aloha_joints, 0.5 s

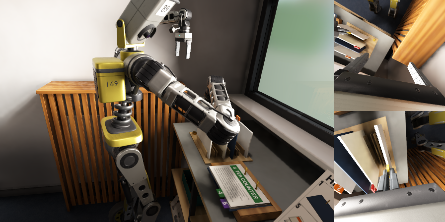R joints 47 48 -51 124 71 -94 -10, 371 -146 188, 7 24 -97, -96 28 0, 5. L joints 140 37 -108 100 -50 97 -121, 375 150 467, 0 0 -100, 0 100 0, 110. Torso joints 470. Base. Camera -180 -840 590, 39 83 -39, 91 -41 4
[2.438, 0.649, -1.891, 1.753, -0.871, 1.690, -2.107, 1.00, 0.823, 0.831, -0.893, 2.156, 1.245, -1.643, -0.177, 0.05, 0.470, 0.000, 0.000, 0.000]

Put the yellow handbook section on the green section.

[2.439, 0.649, -1.891, 1.754, -0.870, 1.690, -2.106, 1.00, 0.881, 0.997, -0.680, 2.268, 1.502, -1.680, -0.203, 0.00, 0.470, 0.000, 0.000, 0.000]
